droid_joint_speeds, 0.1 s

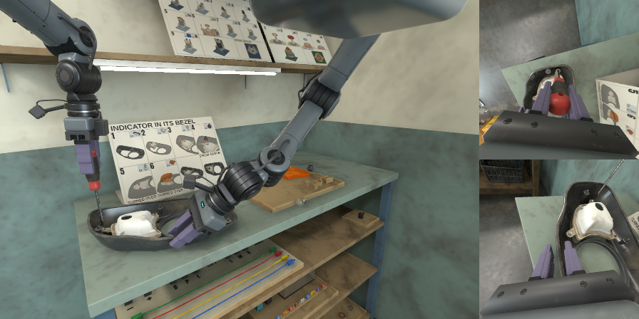R joints 39 5 -119 85 21 -42 -153, 279 196 895, 44 62 -65, 89 -22 39, 24. L joints 90 52 -114 100 -67 -7 22, 463 331 1048, 2 5 -100, 91 -42 0, 32. Torso joints 623. Base. Camera -224 364 1217, 79 -55 -26, -58 -82 -2

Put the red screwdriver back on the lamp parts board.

[0.04, 0.02, 0.00, 0.18, 0.02, -0.14, -0.04, 0.74, 0.00, 0.00, 0.00, 0.00, 0.00, 0.00, 0.00, 1.00, 0.001, 0.000, 0.000, 0.00]
